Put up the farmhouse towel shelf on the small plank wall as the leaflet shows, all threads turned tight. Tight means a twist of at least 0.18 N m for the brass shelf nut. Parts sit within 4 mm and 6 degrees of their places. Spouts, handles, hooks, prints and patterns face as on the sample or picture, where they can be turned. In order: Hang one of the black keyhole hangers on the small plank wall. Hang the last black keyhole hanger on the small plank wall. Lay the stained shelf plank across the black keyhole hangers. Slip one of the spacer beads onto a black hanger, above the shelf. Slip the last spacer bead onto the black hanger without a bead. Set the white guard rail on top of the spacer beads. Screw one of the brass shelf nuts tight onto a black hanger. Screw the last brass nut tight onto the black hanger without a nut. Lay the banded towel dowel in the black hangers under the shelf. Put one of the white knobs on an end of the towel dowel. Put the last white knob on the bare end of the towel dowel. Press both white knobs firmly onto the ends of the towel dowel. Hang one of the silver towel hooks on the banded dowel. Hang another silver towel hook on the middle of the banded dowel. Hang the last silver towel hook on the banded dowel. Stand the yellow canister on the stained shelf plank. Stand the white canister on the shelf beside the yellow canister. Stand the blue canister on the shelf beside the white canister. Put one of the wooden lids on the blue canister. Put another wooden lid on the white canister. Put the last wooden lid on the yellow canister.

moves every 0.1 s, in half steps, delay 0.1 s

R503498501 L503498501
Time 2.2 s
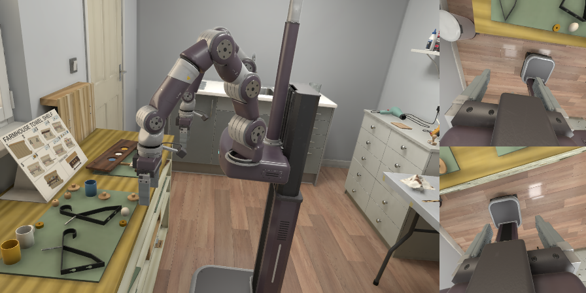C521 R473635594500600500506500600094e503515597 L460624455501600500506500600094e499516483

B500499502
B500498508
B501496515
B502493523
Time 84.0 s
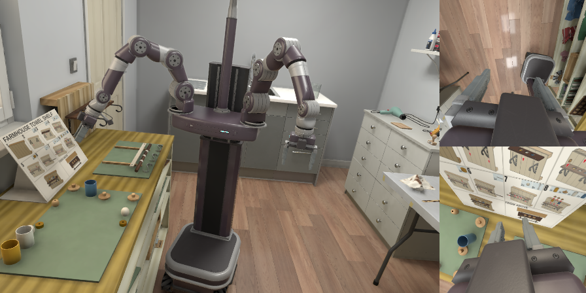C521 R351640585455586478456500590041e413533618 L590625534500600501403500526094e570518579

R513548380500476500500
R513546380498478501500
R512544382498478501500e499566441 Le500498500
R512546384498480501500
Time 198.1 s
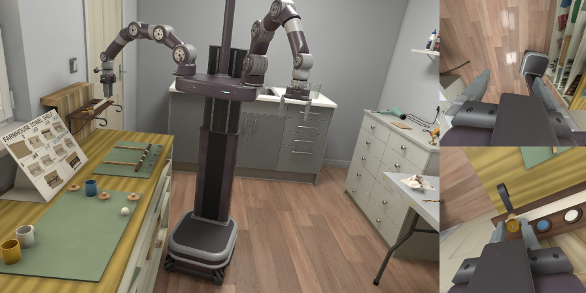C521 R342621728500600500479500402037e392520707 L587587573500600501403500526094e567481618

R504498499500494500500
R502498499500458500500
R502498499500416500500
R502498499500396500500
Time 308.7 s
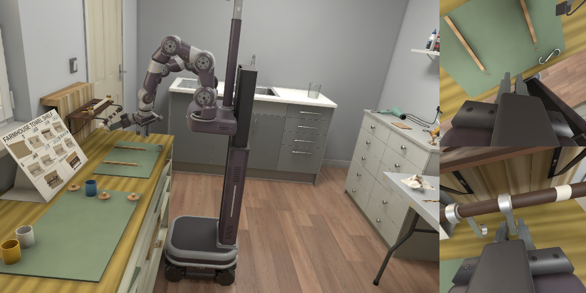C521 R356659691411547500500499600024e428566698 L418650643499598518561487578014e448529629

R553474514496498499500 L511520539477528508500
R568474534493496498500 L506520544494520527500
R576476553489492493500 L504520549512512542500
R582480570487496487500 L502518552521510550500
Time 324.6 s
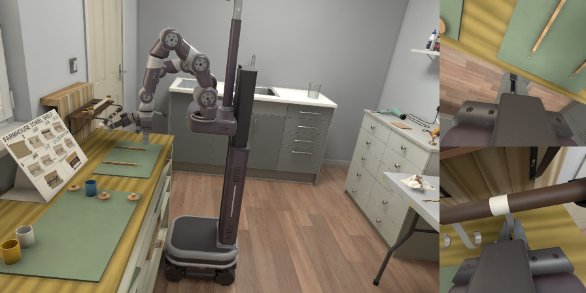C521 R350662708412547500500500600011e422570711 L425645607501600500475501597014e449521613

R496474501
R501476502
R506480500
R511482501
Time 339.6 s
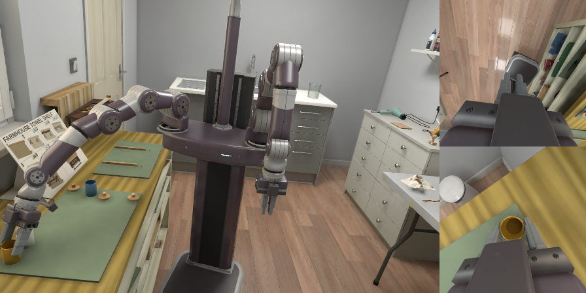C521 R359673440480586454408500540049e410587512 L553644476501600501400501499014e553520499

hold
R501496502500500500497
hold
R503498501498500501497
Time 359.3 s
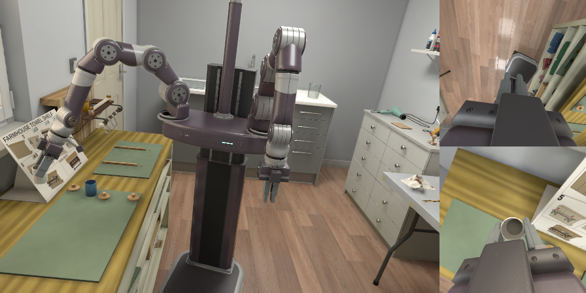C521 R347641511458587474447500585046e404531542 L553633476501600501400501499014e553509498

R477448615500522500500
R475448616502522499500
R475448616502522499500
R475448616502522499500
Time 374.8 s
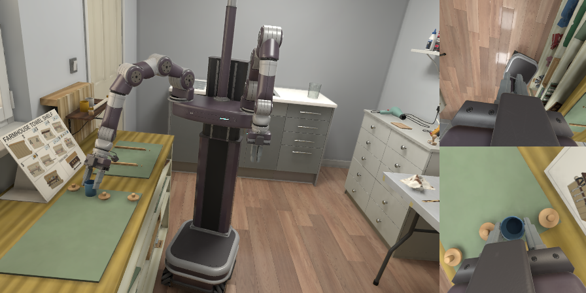C521 R380673542481586453407500536047e411561592 L551633556501600501400501500014e551508578

R503498501500500500497
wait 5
R501492502
R501480502
R497460511497502503500
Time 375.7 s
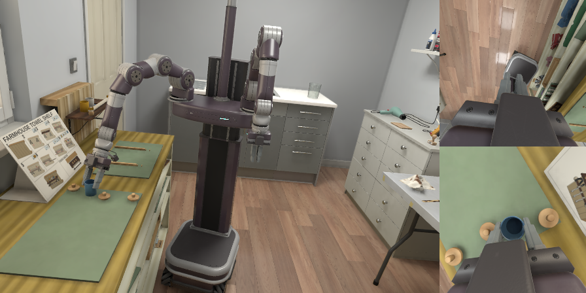C521 R380672542481586453407499536045e411560592 L551633556501600501400501500014e551508578

R492440526494506506500
R482428548489512512500
R474426574483518518500
R465428592480524523500
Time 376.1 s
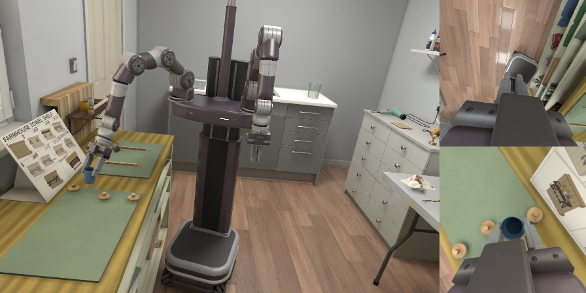C521 R377659549472582449410496543045e412550598 L551633556501600501400501500014e551508578

R459428598479526526500e495454556 Le500500500
R457428600480528528500
R459430600482530529500
R460428602482530529500
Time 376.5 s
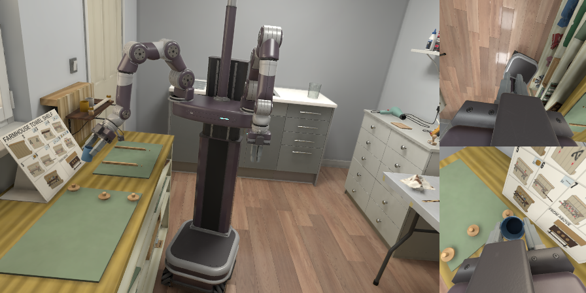C521 R369643571448566445421488561045e412539611 L551633556501600501400501500014e551509578

R461426604483530531500
R461426606485530532500
R461426606485532532500
R463426605487532532500
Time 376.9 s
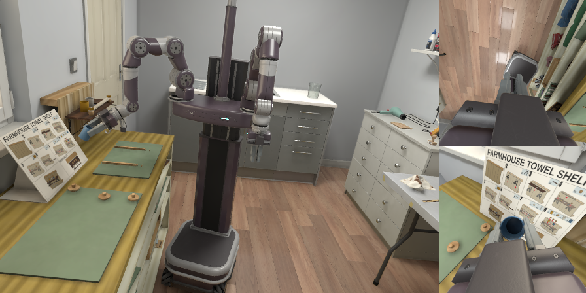C521 R360628593424545453440481578045e412534623 L551633556501600501400501500014e551509578

R464426607490532533500
R464426607492532528500
R466428608496532518500
R467434610501532502500
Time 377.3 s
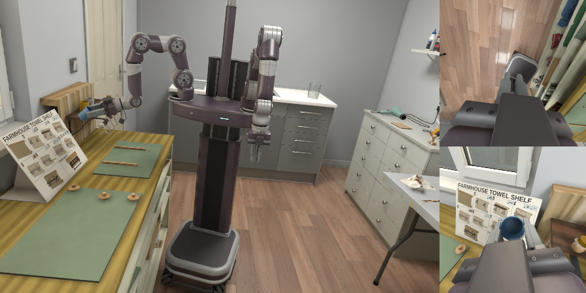C521 R352612616408525470464477590045e412531634 L551633556501600501400501500014e551509578

R469440609505530484500
R469448611505530471500
R472458613503530465500
R472468613501528466500
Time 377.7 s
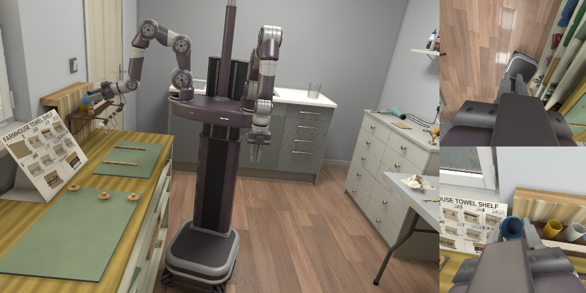C521 R345600640408538492482477596045e420515645 L551633556501600501400501500014e551509578

R473478614501528466500
R472488619501530464500
R473498616497528465500
R473506614495526466500
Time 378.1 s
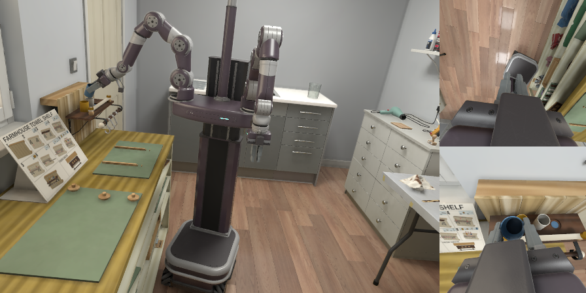C521 R338597665421561509496480598045e425506653 L551633556501600501400500500014e551509578

R473514616495524466500
R472522619493522466500e459534547 Le499500498
R472526619487520473500e455546555
R476528611481516481500e454550564
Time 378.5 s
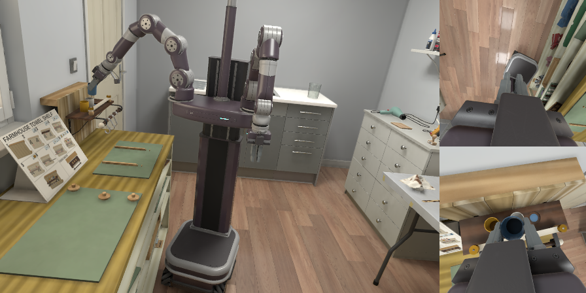C521 R332601689442579517508484598045e417510662 L551633556501600501400501500014e551509577

R476530599479514488500e458552564
R480536578483510493500e466556556 Le500500500
R486544553489506497500
R494546532494504500500
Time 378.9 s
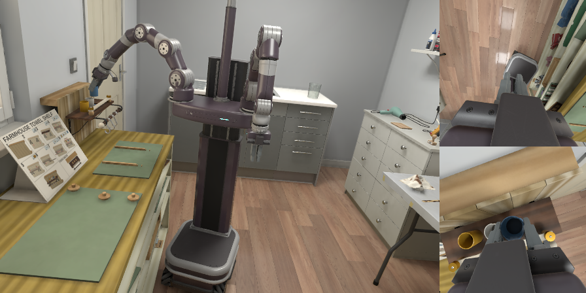C521 R326609708450586510516498599045e408521675 L551633556501600501400501500014e551509578

R498544513
R501536504500500500500
R503524501
R502512499
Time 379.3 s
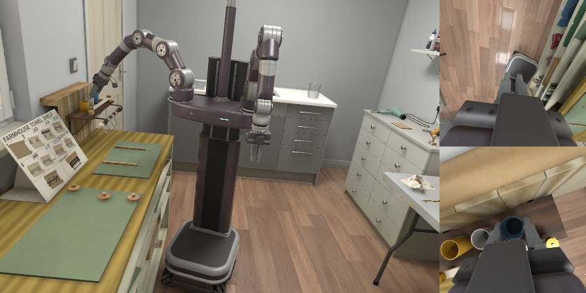C521 R325618711451586509516500599045e405529679 L551633556501600501400501500014e552509578

R502504499
hold
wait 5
R503498497
hold
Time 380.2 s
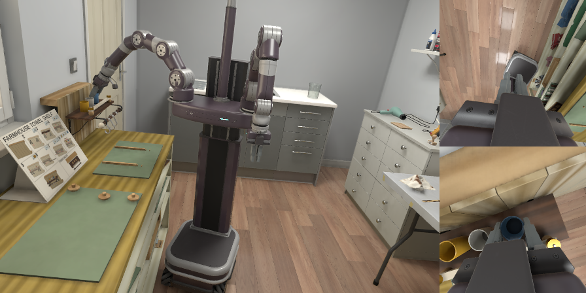C521 R325619711450586509517500599045e404530680 L551633556501600501400501500014e551509578

R502500499499500503500
R504504499
R504506499
R504506499501500502500
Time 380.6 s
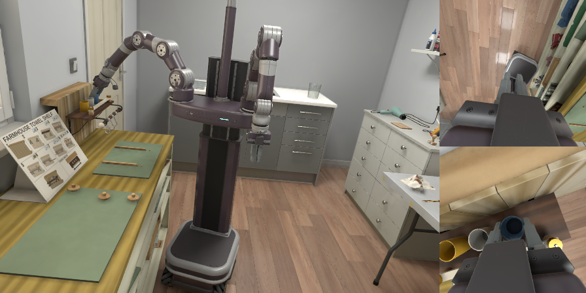C521 R326620711450586508517500599045e404530680 L551633556501600501400501500014e551509578

R504506499
R502506499
R502506499
R502504499
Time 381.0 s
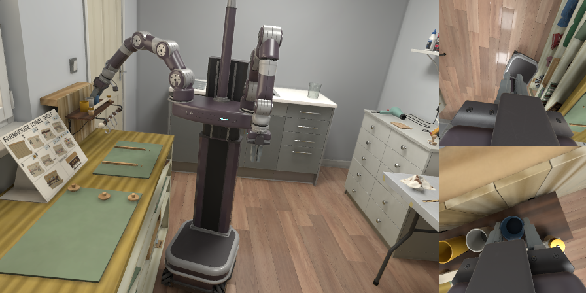C521 R326622711449586508517500599045e404531680 L551633556501600501400501500014e551509578

R502504499
hold
hold
R504500499
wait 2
R502500499
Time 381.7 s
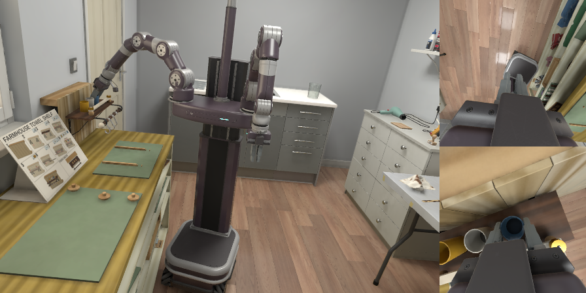C521 R326623711449585509517500599045e404532680 L551633556501600501400501500014e551509578

R502500499500500500511
hold
hold
hold
hold
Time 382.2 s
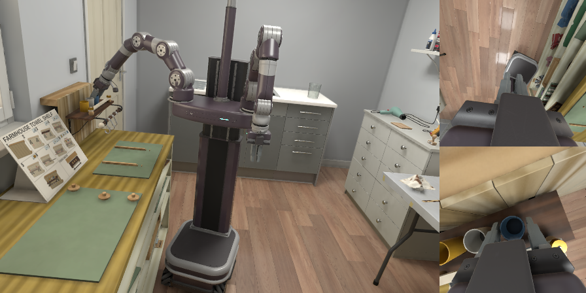C521 R326623711449586509517500599056e404532680 L551633556501600501400501500014e551509578

hold
hold
Re508514497 Le499500498
hold
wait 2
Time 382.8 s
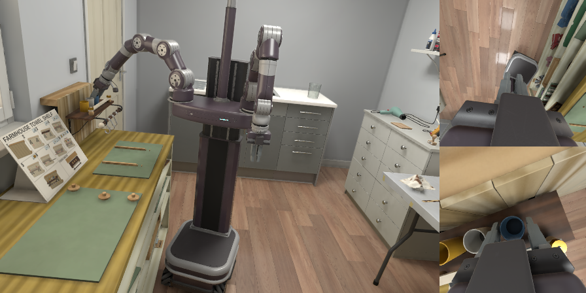C521 R326623711449586509517500599056e405534679 L551633556501600501400501500014e551509577

R506488498
R512472498
R516456486500498500500
R518448467500496500500
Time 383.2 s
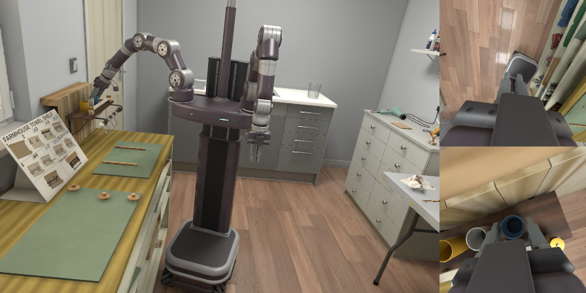C521 R327620710449585509517500599056e406531679 L551633556501600501400501500014e551508577

R519448437500490500500
R520460403500482500500
R520470384500478500500
R522474377497478499500
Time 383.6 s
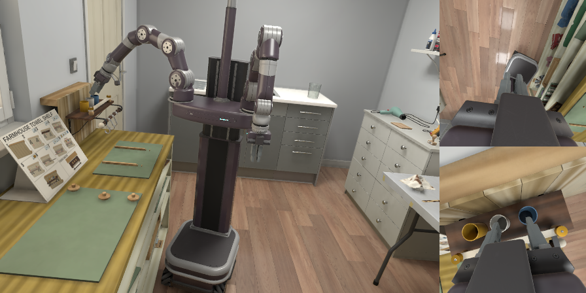C521 R331610697448585505509500600056e412521671 L551633556501600501400501500014e551508577

R524478376497476499500
R523484379500474500500
R524494381503474501500
R522504381505474503500
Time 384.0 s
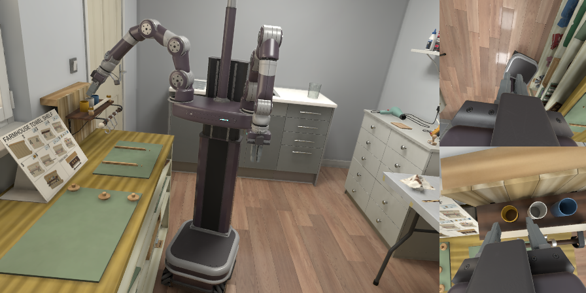C521 R335606671448585496492499600056e419515660 L551633556501600501400501500014e551508577

R519514386511476507500
R519522391515480514500
R514522409514484516500
R508514442505490515500
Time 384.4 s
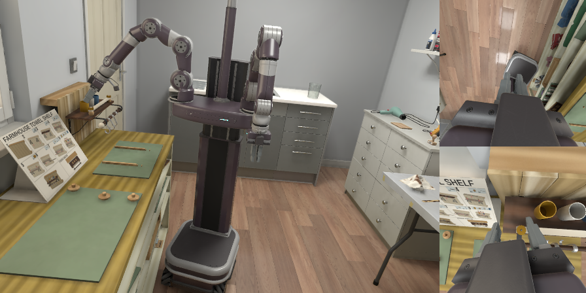C521 R340609646444582494476490597056e423514649 L551633556501600501400501500014e551508577

R504508469498494513500
R506506479497496511500
R504506482499496511500
R503508476497494511500e511518496
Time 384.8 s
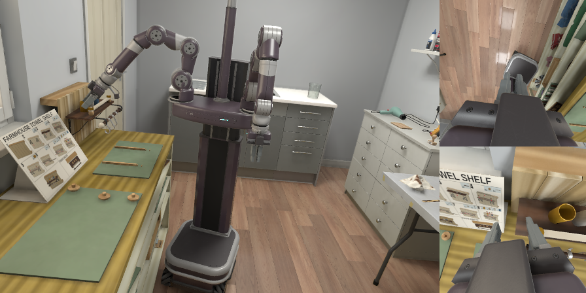C521 R341612637436576493472485595056e429521646 L551633556501600501400501500014e551508577

R503508472497494511500
R503512465496492512500
R504512469496494512500
R506520448492490526500e491524484
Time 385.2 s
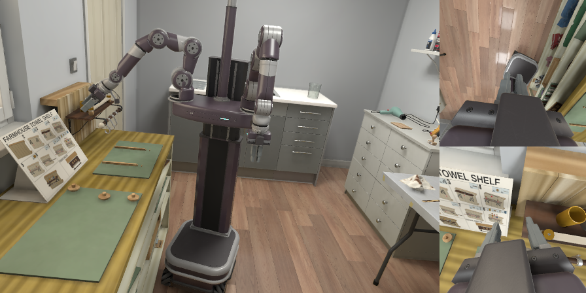C521 R342614632430571490470484594056e431525645 L551633556501600501400501500014e551508576

R508538411485482545500e465546470
R512548391478478554500e439570455
R516550389476476554500
R521552392478476541500e437598439
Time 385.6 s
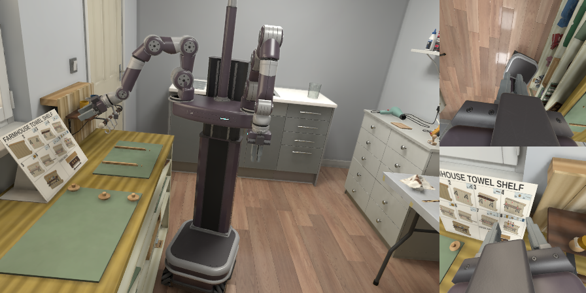C521 R343621615415547475464484592056e424534638 L552633556500600501400500500014e551508577

R526556394483476518500
R526568394496478489500
R529574396511478463500
R532574394521478449500
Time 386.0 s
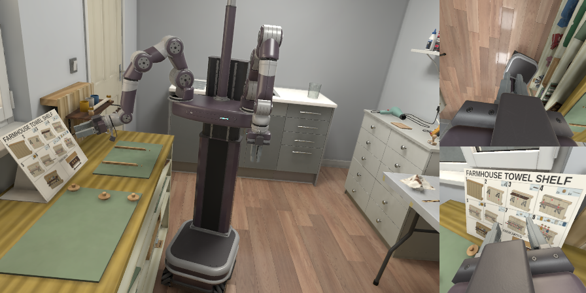C521 R347635591416532457452489587056e415551626 L551633556501600501400501500014e551508576

R533576396525478443500
R532576401532482443500
R527572409535486448500
R522554432527490461500
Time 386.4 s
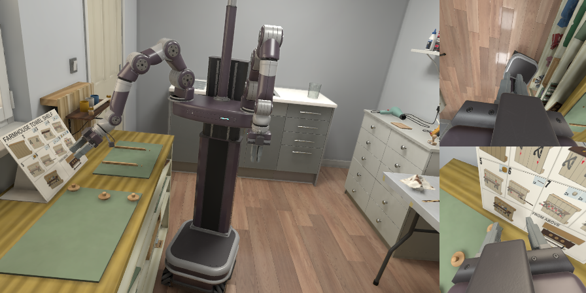C521 R354652568442568456437496577056e413552613 L551633556501600501400501500014e551508576

R515528463516494478500
R512512479508496487500
R511510482507498489500
R508510480507498489500e478496465 Le499504511
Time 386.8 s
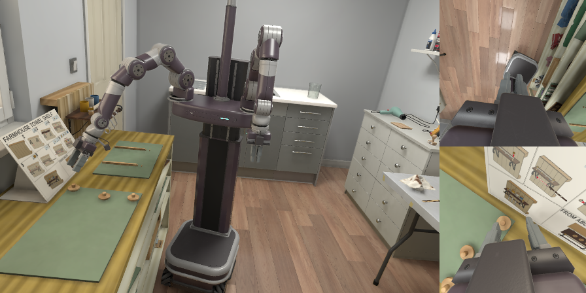C521 R357660557460584465432498573056e411556605 L551633556501600501400501500014e551508576

R508512479508498491500e472492461 Le499504509
R505512477508496491500e472494461 Le499502504
R508510479506496492500e477496463 Le501500502
R511512482505498490500
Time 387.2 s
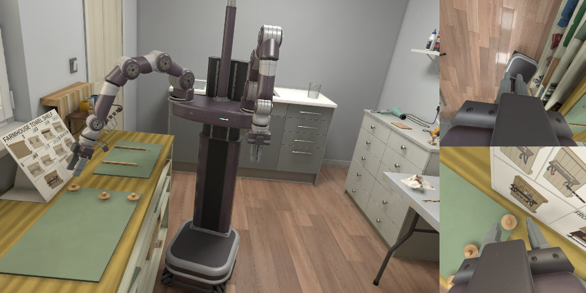C521 R359664552467589469430499571056e406555597 L551633556501600501400501500014e551508578

R508508480508498491500
R504502486
R501498496502500499500
hold
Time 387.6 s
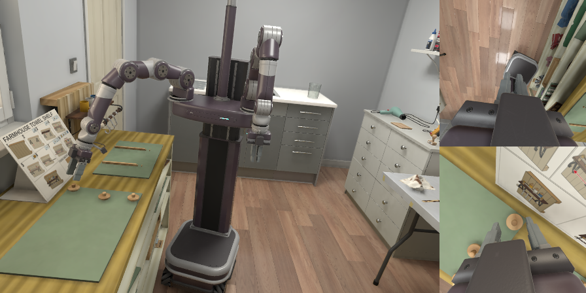C521 R360666549473592473429500570056e405557594 L551633556501600501400501500014e551508578

R501496502
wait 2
R501498502
R499498503
hold
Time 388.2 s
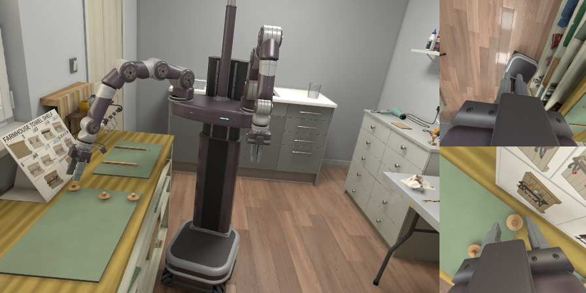C521 R360666548473592473429500571056e405557594 L551633556501600501400501500014e551509578

hold
hold
R503508503500500500497
R503522503
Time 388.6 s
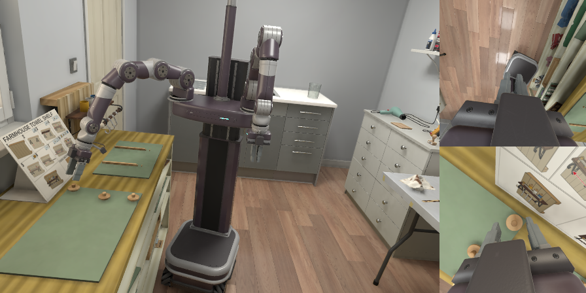C521 R360666549473592473429500571056e405557594 L551633556501600501400501500014e551509578

R501532504498500501497
R501538504
R503530503500500500497
R503520503
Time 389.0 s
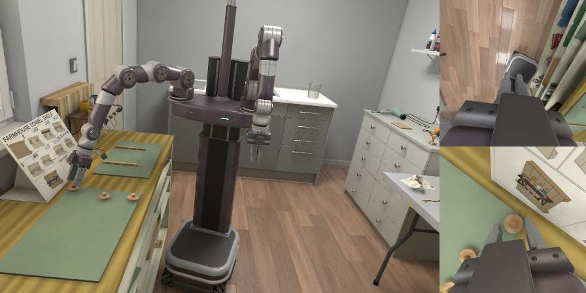C521 R360674549473592473429500571047e404564594 L551633556501600501400501500014e551509578

R503510501500500500497
R501504502
R501500502498500501497
hold
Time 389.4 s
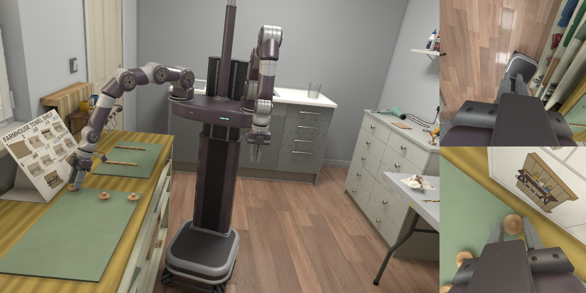C521 R360677549473593473429500571041e404567593 L551633556501600501400501500014e551508578

R503498501500500500497
hold
R501498502500500500497
hold
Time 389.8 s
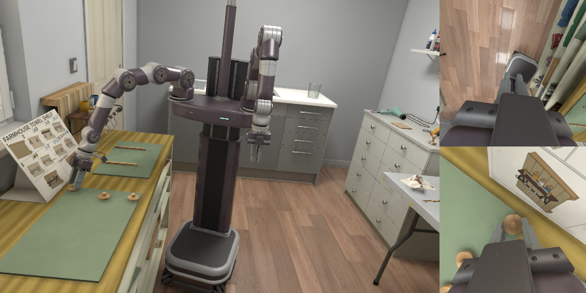C521 R360677549473592473429500571035e404567593 L551633556501600501400501500014e551509578

R501498502500500500497
hold
R503496501500500500468
hold
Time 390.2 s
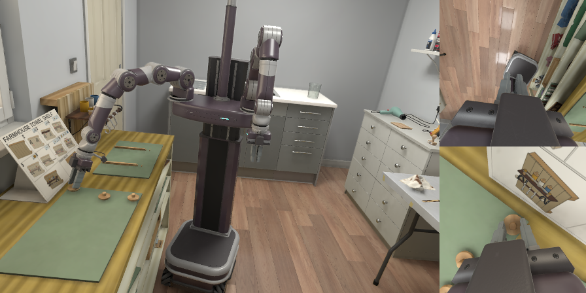C521 R360677549473592473429500571018e404567593 L551633556501600501400501500014e551509578

hold
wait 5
R501496502
R501484502
R500468506
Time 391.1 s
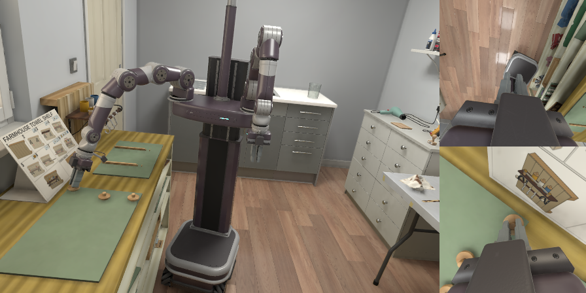C521 R360676549473593473429500571014e404567593 L551633556501600501400501500014e551509578

R497448522500504500500
R491434543500508500500
R485428570500512500500
R479430595502518499500
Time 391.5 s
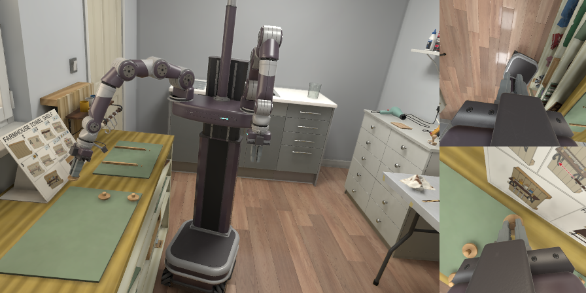C521 R359665555472592473432500573014e403556596 L551633556501600501400501500014e551509578

R476432607502520499500
R476434611502522499500
R474432612500524500500
R475434614500524500500
